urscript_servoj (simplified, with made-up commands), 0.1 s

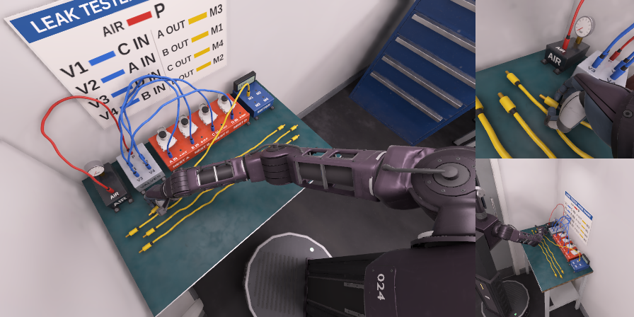R joints 41 22 -49 54 35 -38 56, 621 -138 800, 6 42 -91, 94 -34 -9, 7, tips 15 25 90, 15 52 92, 5 36 63, -8 34 55, -18 32 50. Torso joints 747. Base. Camera 353 -13 1525, 5 -45 -89, -98 -19 4
servoj([0.7106, 0.3885, -0.8592, 0.9511, 0.6108, -0.6657, 0.9700])
rq_move(234)
set_thumb([0.015, 0.025, 0.090])
set_index([0.015, 0.052, 0.092])
set_middle([0.005, 0.036, 0.063])
set_ring([-0.008, 0.034, 0.055])
set_little([-0.018, 0.032, 0.050])
set_torso([0.747])
set_base([0.000, 0.000, 0.0000])

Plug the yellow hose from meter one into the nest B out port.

servoj([0.7103, 0.3844, -0.8598, 0.9424, 0.6068, -0.6591, 0.9704])
rq_move(240)
set_thumb([0.015, 0.023, 0.090])
set_index([0.015, 0.047, 0.092])
set_base([0.000, 0.000, 0.0001])
